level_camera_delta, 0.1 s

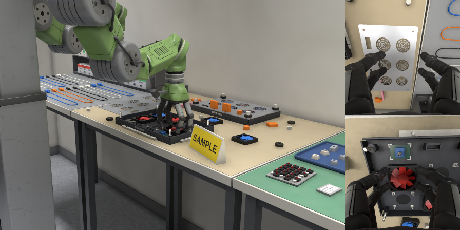R 9 357 1169, 0 100 -1, -66 1 75, 53, tips 19 -34 146, 18 35 146, -18 35 146, -18 -34 146. L -224 253 1547, 0 100 0, -67 0 74, 68, tips 19 42 147, 18 -42 147, -18 -42 146, -18 42 146. Base. Camera 382, 0 26 97, 100 -1 0

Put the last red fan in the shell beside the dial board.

R500502499500500500485t500528491i500457483m500457483r500541485 L500500500500500500501i500500500m500499500r500500500 B500500500
